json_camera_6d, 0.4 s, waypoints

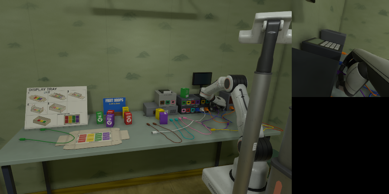R 635 119 1604, 11 76 65, 98 -20 7, 0, tips 21 52 153, 26 80 158, 9 64 88, -14 61 79, -31 59 72. Base. Camera 1391, 1 -96 -27
{"arm": {"position": [0.635, 0.119, 1.604], "rotation": [-0.180, -0.623, 0.761, 0.977, -0.202, 0.066], "gripper": 0.000, "thumb": [0.021, 0.052, 0.153], "index": [0.026, 0.080, 0.158], "middle": [0.009, 0.064, 0.088], "ring": [-0.014, 0.061, 0.079], "little": [-0.031, 0.059, 0.072]}, "base": [0.000, 0.000, 0.000]}

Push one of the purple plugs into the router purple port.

{"arm": {"position": [0.631, 0.115, 1.607], "rotation": [-0.187, -0.618, 0.764, 0.976, -0.206, 0.072], "gripper": 0.004, "thumb": [0.022, 0.048, 0.153], "index": [0.026, 0.083, 0.158], "middle": [0.009, 0.064, 0.088], "ring": [-0.014, 0.062, 0.079], "little": [-0.031, 0.060, 0.072]}, "base": [0.000, 0.000, 0.000]}
